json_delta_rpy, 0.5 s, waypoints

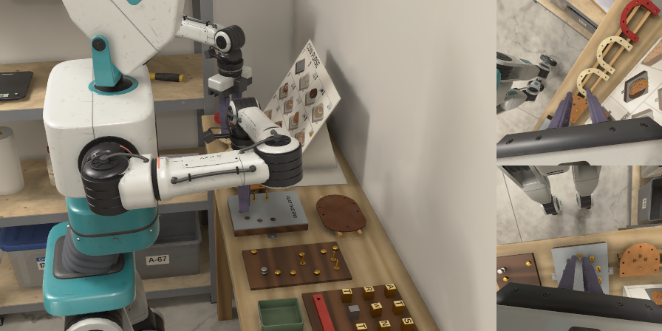R 353 41 48, 0 0 -100, 31 95 0, 17. L 366 297 126, 0 0 -100, 77 63 0, 34. Base. Camera 102 -1215 957, 17 83 -53, 98 -20 0

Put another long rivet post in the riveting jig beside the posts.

{"right": {"position": {"x": 31.0, "y": -35.3, "z": 24.8}}, "left": {"position": {"x": -0.2, "y": -0.1, "z": 0.1}}, "base": {"forward": -0.1, "left": 0.0, "turn_left": 0.0}}
